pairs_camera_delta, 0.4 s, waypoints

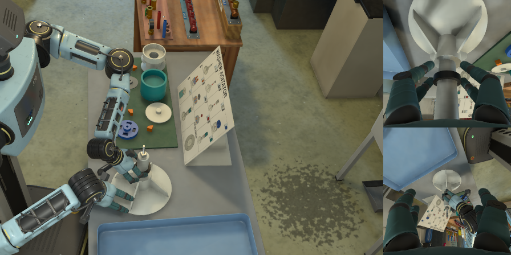R -243 197 1304, 5 25 97, -92 -36 14, 112, tips 19 -66 131, 19 66 131, -19 66 131, -19 -66 131. L -192 149 1594, 41 37 83, -39 -75 53, 46, tips 19 31 131, 19 -31 131, -19 -33 131, -19 33 131. Base. Camera 1516, 12 -60 -79

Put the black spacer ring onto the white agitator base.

R: position x=+0 y=+0 z=+0 middle middle_x=+0 middle_y=+0 middle_z=+0 | L: position x=-4 y=+20 z=+26 rotation rx=-0.1 ry=+0.1 rz=+0.1 grip=-1 thumb thumb_x=+0 thumb_y=+0 thumb_z=+0 index index_x=+0 index_y=+0 index_z=+0 middle middle_x=+0 middle_y=+40 middle_z=-15 ring ring_x=+0 ring_y=-41 ring_z=-15 | base forward=+0 left=+0 turn_left=+0.0
